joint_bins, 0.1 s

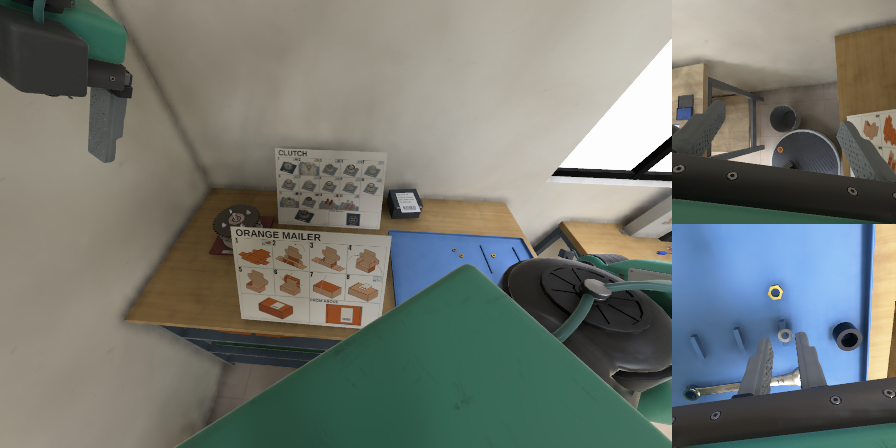R joints 77 130 -127 103 -91 43 5, 40 -708 45, 0 0 -100, -57 -83 0, 23. L joints 151 16 -105 106 133 -116 -66, 378 100 619, 10 59 -81, 64 -66 -40, 110. Torso joints 804. Base. Head -30 49. Camera 119 -41 712, 57 -33 -75, -50 -87 0

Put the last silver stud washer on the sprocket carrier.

130 126 124 126 128 126 128 53 128 128 128 128 128 128 128 255 128 128 128 128 128 128
